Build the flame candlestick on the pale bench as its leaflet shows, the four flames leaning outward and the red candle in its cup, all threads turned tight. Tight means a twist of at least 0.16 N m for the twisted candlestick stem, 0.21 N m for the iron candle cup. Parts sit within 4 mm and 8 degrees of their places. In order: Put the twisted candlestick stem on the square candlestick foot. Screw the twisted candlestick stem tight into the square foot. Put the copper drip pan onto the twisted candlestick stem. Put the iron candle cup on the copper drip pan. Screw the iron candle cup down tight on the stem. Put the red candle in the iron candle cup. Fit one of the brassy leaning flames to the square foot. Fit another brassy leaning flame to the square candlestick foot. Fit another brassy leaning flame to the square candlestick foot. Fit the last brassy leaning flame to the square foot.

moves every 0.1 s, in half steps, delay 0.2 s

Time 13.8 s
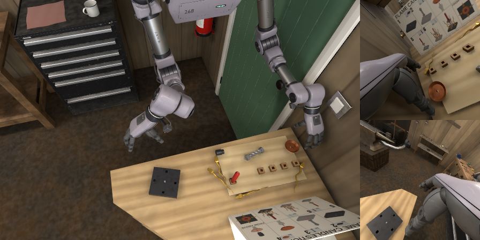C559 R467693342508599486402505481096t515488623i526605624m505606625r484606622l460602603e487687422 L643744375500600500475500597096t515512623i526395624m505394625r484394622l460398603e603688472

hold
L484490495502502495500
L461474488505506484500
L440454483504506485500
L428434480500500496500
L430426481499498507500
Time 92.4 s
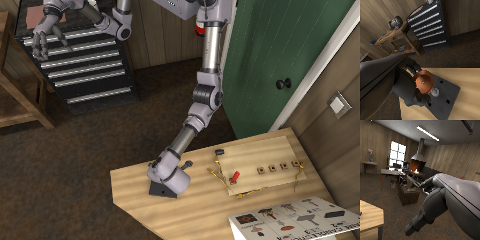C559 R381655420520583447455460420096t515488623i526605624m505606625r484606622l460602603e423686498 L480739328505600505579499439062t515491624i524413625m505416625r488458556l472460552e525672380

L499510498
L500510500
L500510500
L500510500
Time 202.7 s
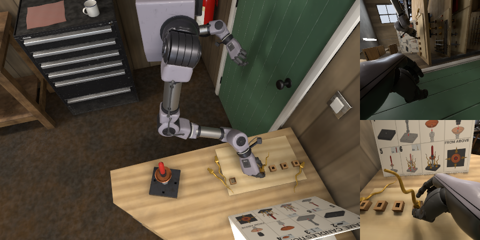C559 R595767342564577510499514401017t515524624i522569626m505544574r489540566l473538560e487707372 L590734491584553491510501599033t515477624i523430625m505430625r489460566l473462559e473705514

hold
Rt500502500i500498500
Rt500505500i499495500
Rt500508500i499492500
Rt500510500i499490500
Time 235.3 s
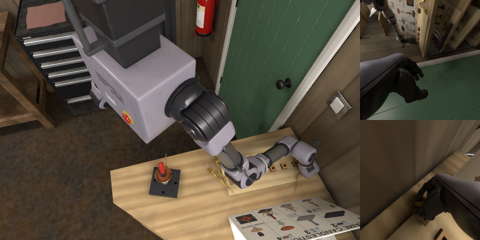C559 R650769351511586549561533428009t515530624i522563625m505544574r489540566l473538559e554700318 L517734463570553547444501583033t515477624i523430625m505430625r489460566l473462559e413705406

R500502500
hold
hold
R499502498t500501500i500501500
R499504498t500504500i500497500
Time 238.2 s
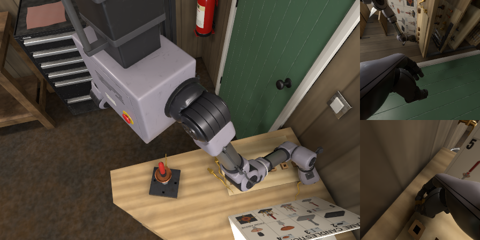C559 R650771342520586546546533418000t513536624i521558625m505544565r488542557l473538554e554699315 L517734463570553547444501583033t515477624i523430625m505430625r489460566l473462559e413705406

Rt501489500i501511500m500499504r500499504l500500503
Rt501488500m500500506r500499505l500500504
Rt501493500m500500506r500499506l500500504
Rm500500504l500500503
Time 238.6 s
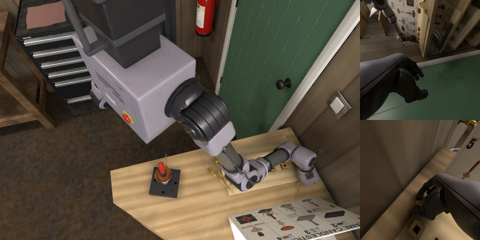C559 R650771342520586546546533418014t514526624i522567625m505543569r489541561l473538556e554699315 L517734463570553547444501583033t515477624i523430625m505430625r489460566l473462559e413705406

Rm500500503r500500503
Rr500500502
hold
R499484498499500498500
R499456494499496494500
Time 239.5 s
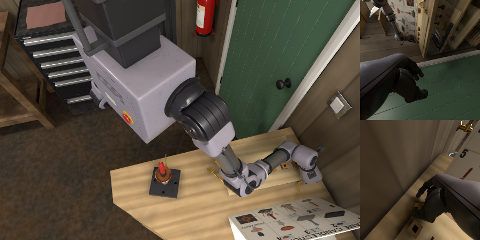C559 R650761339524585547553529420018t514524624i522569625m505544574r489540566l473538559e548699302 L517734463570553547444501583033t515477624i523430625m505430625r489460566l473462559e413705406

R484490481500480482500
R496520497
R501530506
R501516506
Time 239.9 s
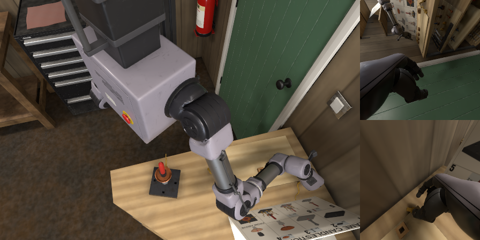C559 R646757334530581550568519430018t514524624i522569625m505544574r489540566l473538559e542697292 L517734463570554547444502583033t515477624i523430625m505430625r489460566l473462559e413705406

hold
hold
hold
hold
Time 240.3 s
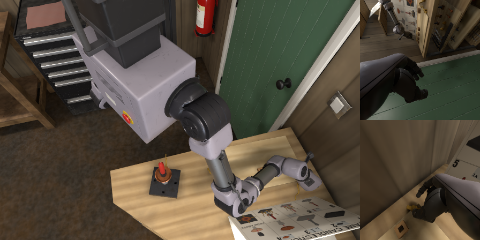C559 R646760334530581550569519430018t514524624i522569625m505544574r489540566l473538559e542698294 L517734463570553547444501583033t515477624i523430625m505430625r489460566l473462559e413705406

hold
R499516507496510497500
R496532515496518496500
R496540520497514495500
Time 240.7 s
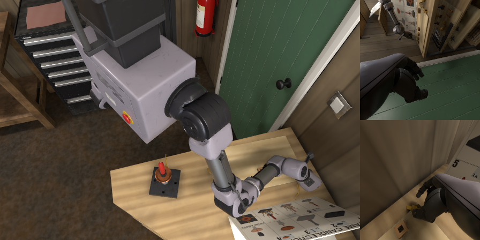C559 R646761334532581549567517428018t514524624i522569625m505544574r489540566l473538559e542699296 L517734463570553547444501583033t515477624i523430625m505430625r489460566l473462559e413705406

R502538513498508496500
R506532508
R504522507
R502512504
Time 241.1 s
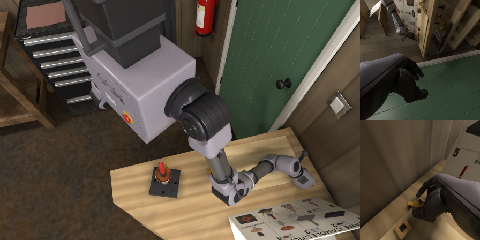C559 R647769338537581545562515423018t514524624i522569625m505544574r489540566l473538559e542702305 L517734463570553547444501583033t515477624i523430625m505430625r489460566l473462559e413705406

R500504500
hold
hold
Rt501501500
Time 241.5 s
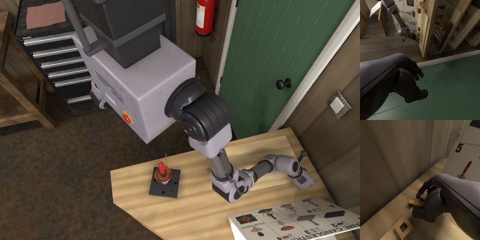C559 R647771338537581545562515423018t514524624i522569625m505544574r489540566l473538559e542702306 L517734463570553547444501583033t515477624i523430625m505430625r489460566l473462559e413705406

Rt501505500i500496500
Rt500508500i499493500
Rt500510500i499490500
Rt500504500i500494500
Rt501505498i500495498m500500499r500500499
Rt501513496i499487495m500500497r500500497l500500498
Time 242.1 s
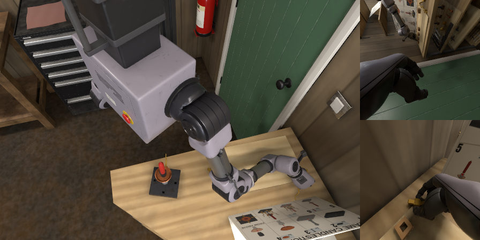C559 R647771338537581545562515423005t515532624i522562626m505544574r489540566l473538559e542702306 L517734463570553547444501583033t515477624i523430625m505430625r489460566l473462559e413705406

Rt502522492i498480491
Rm500500497r500500497l500500497
R501498506t503522492i498480492m500500497r500500497
R500496513t504521492m500500497l500500498
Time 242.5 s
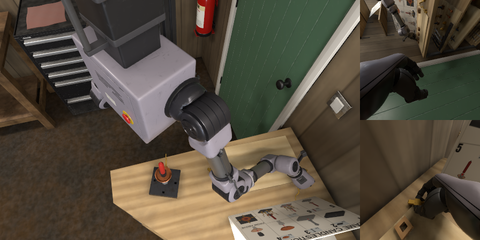C559 R647771338537581545562515423002t514534623i522559624m505544571r489540563l473538557e542702307 L517734463570553547444501583033t515477624i523430625m505430625r489460566l473462559e413705406

R500490513i498480491m500500497r500500497l500500498
R500486509m500500497l500500498
R500480504m500500497r500501497l500501498
R501476502
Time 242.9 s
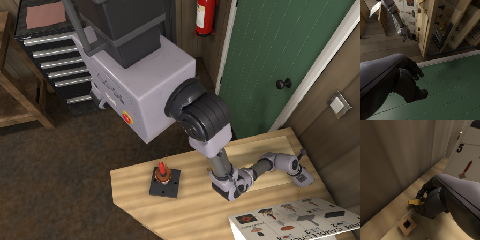C559 R647769341537581545562515423002t513535623i522559625m505544567r489540560l473538555e542703307 L517734463570553547444501583033t515477624i523430625m505430625r489460566l473462559e413705406

R500476500t506521492m500500497r500501498l500501498
R500480500
hold
Rt507521492m500501499r500501499l500501499
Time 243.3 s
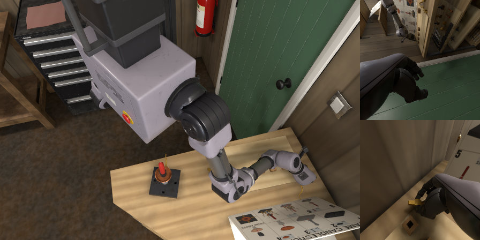C559 R647765341537581545562515423002t512535623i522559625m505544564r488541557l473539552e541702305 L517734463570553547444501583033t515477624i523430625m505430625r489460566l473462559e413705406

R500498500
R500498500
R500496500500498500500
R496478506496492500500
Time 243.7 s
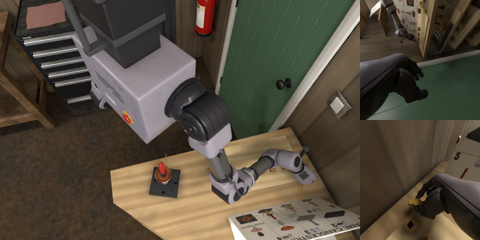C559 R647764341537581545562515423002t513535623i522559625m505545563r488542556l472540551e541702305 L517734463570553547444501583033t515477624i523430625m505430625r489460566l473462559e413705406

R489460514492486497500
R479462524487478496500
R471474535483470493500
R462478546482464491500
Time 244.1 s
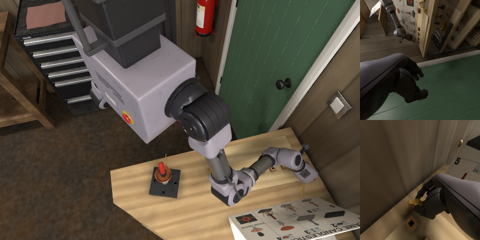C559 R645758343535583544568511427002t513535623i522559625m505545562r488543556l472540551e539702302 L517734463570553547444501583033t515477624i523430625m505430625r489460566l473462559e413705406

R454478552482462491500
R445478556485462492500
R439476562487464491500
R434474564489466492500
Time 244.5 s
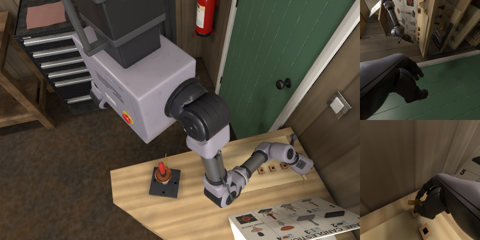C559 R636753353528587541585497447002t513535623i522559625m505545562r488543556l472540551e531704303 L517734463570553547444501583033t515477624i523430625m505430625r489460566l473462559e413705406

R433472563489468492500
R439472553492472493500
R448474544496478493500
R457480535497482495500
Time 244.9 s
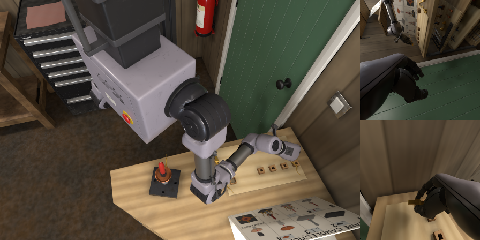C559 R621747366524589539595488470002t514535623i522559625m505545562r488543556l472540551e518707307 L517734463570553547444501583033t515477624i523430625m505430625r489460566l473462559e413705406

R467484528498486496500
R483490515
Rt507521492l500501500
R500500500
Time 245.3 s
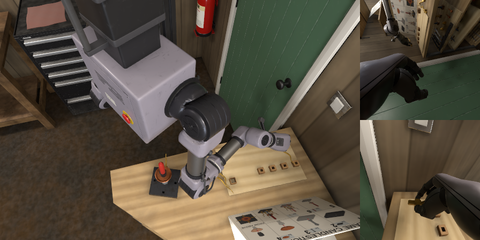C559 R613743373523589540597484481002t514535623i522559625m505545562r488543556l472540551e511707311 L517734463570553547444501583033t515477624i523430625m505430625r489460566l473462559e413705406

hold
hold
hold
B497499500
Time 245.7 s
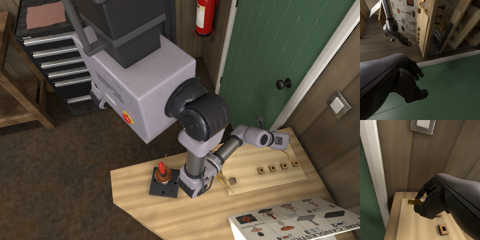C559 R612743373522589541597484482003t515534624i522559625m505545562r488543556l472541551e511707311 L517734463570553547444501583033t515477624i523430625m505430625r489460566l473462559e413705406

B488496500
B474492500
B461489500
B451486500
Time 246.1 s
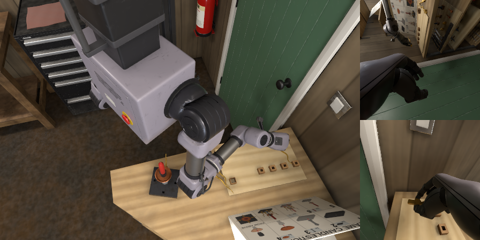C559 R611743371523588541597484481003t515534624i522559625m505545562r488543556l472541551e508707306 L516734461570553547444501583033t515477624i523430625m505430625r489460566l473462559e410705402

B445484500
B442482500
B442482499
B447484499
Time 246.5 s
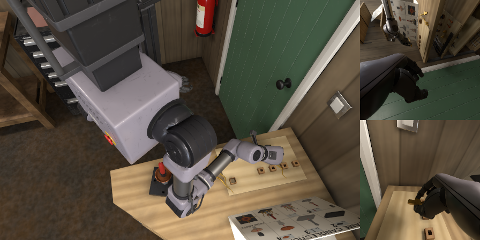C559 R599743351522589541597484481003t515534624i522559625m505545562r488543556l472541551e496707285 L504734441570553547444501583033t515477624i523430625m505430625r489460566l473462559e398705381

B453486500
B464489500
B477493500
hold
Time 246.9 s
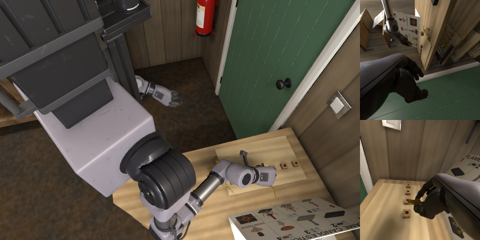C559 R587744330522589540597484481003t515534624i522559625m505545562r488543556l472541551e485707267 L492734420570554547444501583033t515477624i523430625m505430625r489460566l473462559e387705363

hold
hold
hold
hold
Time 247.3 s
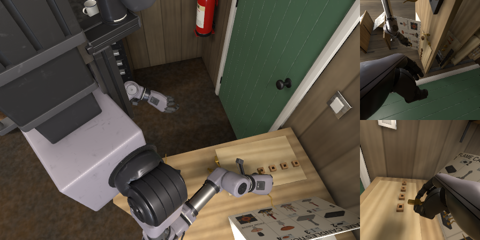C559 R586743327523588541597484481003t515534624i522559625m505545562r488543556l472541551e484707265 L491734417570553547444501583033t515477624i523430625m505430625r489460566l473462559e386705361

hold
hold
R495502503494490492500
R488504504487480484500
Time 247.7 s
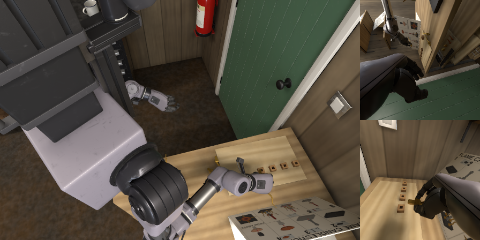C559 R586743327522589541597484481003t515534624i522559625m505545562r488543556l472541551e484707265 L491734417570553547444501583033t515477624i523430625m505430625r489460566l473462559e386705361

R482506504483472479500
R480506505481470476500
R479506506481468476500
R477506507481468476500
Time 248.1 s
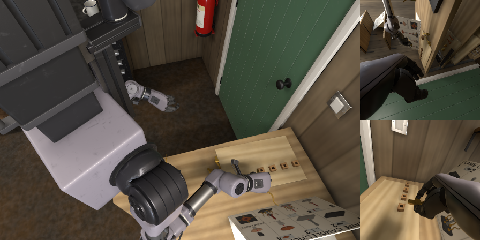C559 R583744328527589536596471499003t515534624i522559625m505545562r488543556l472541551e480706263 L490734417570553547444501583033t515477624i523430625m505430625r489460566l473462559e386705361

R476504510481468476500
R476506510481468476500
R473508513481466476500
R469506513483466475500
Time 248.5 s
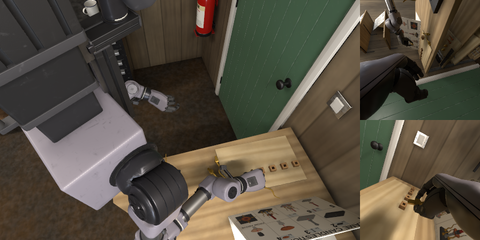C559 R578745330536588530586456526003t515534624i522559625m505545562r488543556l472541551e476705260 L490734417570553547444501583033t515477624i523430625m505430625r489460566l473462559e386705361

R463504512483466475500
R458504510484466477500
R453506508484466477500
R450510507485466479500
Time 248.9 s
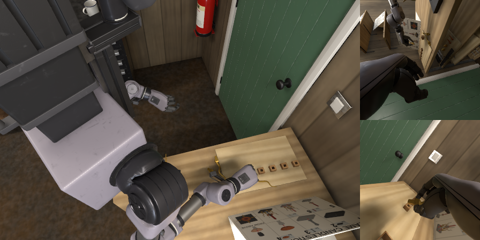C559 R571746332545585528567447552003t515534624i522559625m505545562r488543556l472541551e471704257 L490734417570553547444501583033t515477624i523430625m505430625r489460566l473462559e386705361

R448516508485466479500t504522491
R445522510485464479500
R442528513483462479500
R442532509484464481500
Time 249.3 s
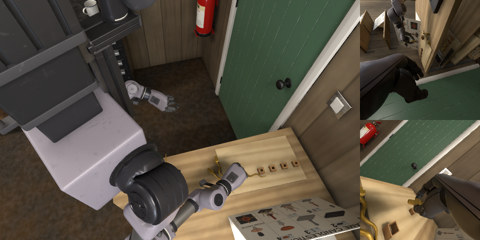C559 R561749334552580530541446573003t515534624i522559625m505545562r488543556l472541551e466701254 L491734417570553547444501583033t515477624i523430625m505430625r489460566l473462559e386705361

R440534505484464481500
R437534500484462481500
R435530490485462483500
R432524480487462482500
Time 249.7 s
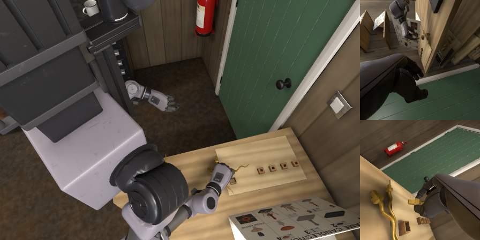C559 R548755336555576535511452587002t515535623i522560625m505545562r488543556l472541551e463700252 L490734417570553547444501583033t515477624i523430625m505430625r489460566l473462559e386705360

R426520468487460482500
R423516462487460484500
R424510460488460486500
R423504458491458487500
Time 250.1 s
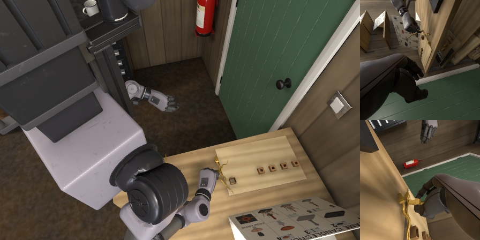C559 R532760331555572543479462590002t515535623i522560625m505545562r488543556l472541551e460695244 L490734417570553547444501583033t515477624i523430625m505430625r489460566l473462559e386705361

R419498455494458487500
R414494454496456493500
R409490452503458501500
R407488453510462506500
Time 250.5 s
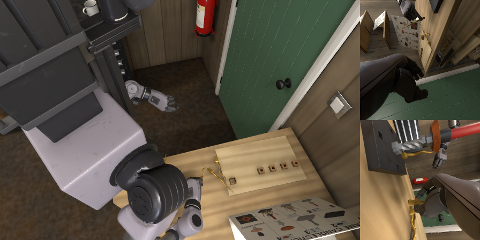C559 R514761323547570554449471581002t515535623i522560625m505545562r488543556l472541551e458688233 L491734417570553547444501583033t515477624i523430625m505430625r489460566l473462559e386705361

R404486456515464508500
R403484463517464507500
R406488478520462499500
R413494496520462490500
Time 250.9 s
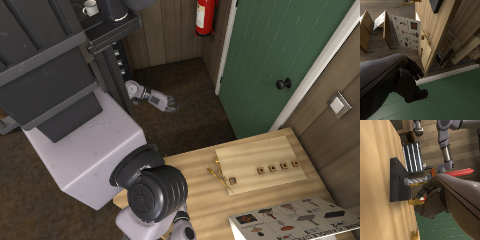C559 R493758314527566570429464561002t515535623i522560625m505545562r488543556l472541551e455681227 L490734417570553547444501583033t515477624i523430625m505430625r489460566l473462559e386705361

R422500519521464483500
R432506539520468481500
R453512557513476485500
R472518570508484489500
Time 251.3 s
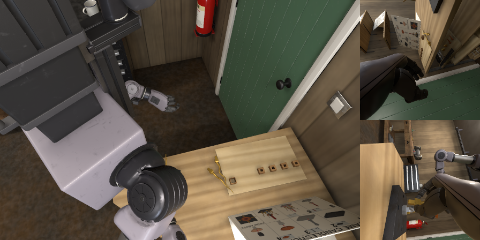C559 R474756315512553584413465534002t514535623i522560625m505545562r488543556l472541551e450682232 L490734417570553547444501583033t515477624i523430625m505430625r489460566l473462559e386705360

R489522564504490494500
R502522548
R505512524
hold
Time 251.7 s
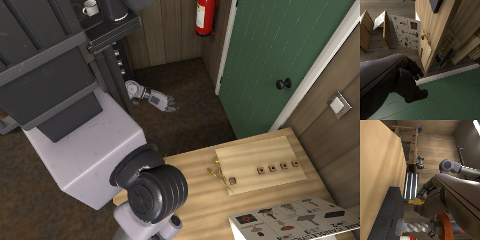C559 R468760328507547588407470523002t514535623i522560625m505545562r488543556l472541551e449689243 L490734417570553547444501583033t515477624i523430625m505430625r489460566l473462559e386705360

R500500500
hold
hold
hold
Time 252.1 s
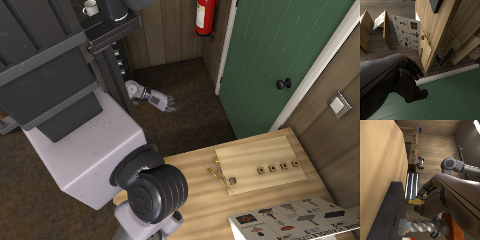C559 R468761330506548588407470523002t514535623i522560625m505545562r488543556l472541551e449690244 L490734417570553547444501583033t515477624i523430625m505430625r489460566l473462559e386705360

hold
R500502500501500497500
R501504497502498490500
R501506497501498488500
R499508498
R500510500
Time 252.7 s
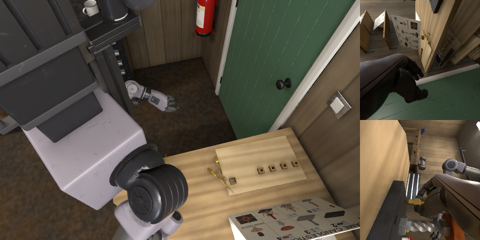C559 R468762330508546588406475522002t514535623i522560625m505545562r488543556l472541551e449690244 L490734417570553547444501583033t515477624i523430625m505430625r489460566l473462559e386705361

R501510502
R500510500
R500508500
R500510500
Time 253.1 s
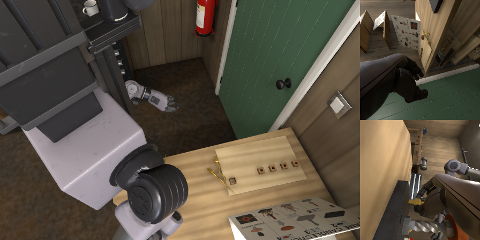C559 R468764330508546588406475522002t514535623i522560625m505545562r488543556l472541551e450690245 L491734417570553547444501583033t515477624i523430625m505430625r489460566l473462559e386705361

R500510500
R500510500
R500510500
R500510500
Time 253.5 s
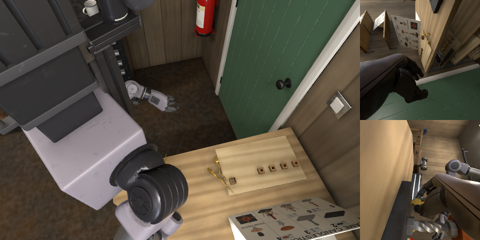C559 R468766330508546588406475522002t514535623i522560625m505545562r488543556l472541551e450691246 L490734417570553547444501583033t515477624i523430625m505430625r489460566l473462559e386705361

R500508500
R500506500
hold
R500500500t506520492
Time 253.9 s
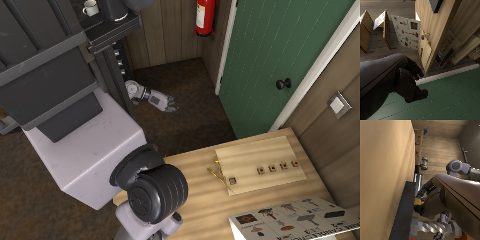C559 R468768330508546588406475522002t514535623i522560625m505545562r488543556l472541551e451692246 L490734417570553547444501583033t515477624i523430625m505430625r489460566l473462559e386705361

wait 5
Rt506519493
R501500502t503509497i499490496
Rt500499500i500500501
Ri500501500
Rt500499500
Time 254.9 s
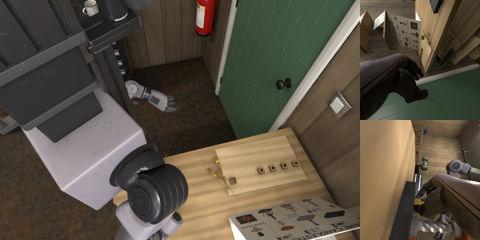C559 R468768330508547588406475522004t514534623i522561625m505545562r488543556l472541551e451692246 L490734417570553547444501583033t515477624i523430625m505430625r489460566l473462559e386705361

Ri500500499
Rt500498500i500501500
Rt500497500i500502500
Rt501497500
hold
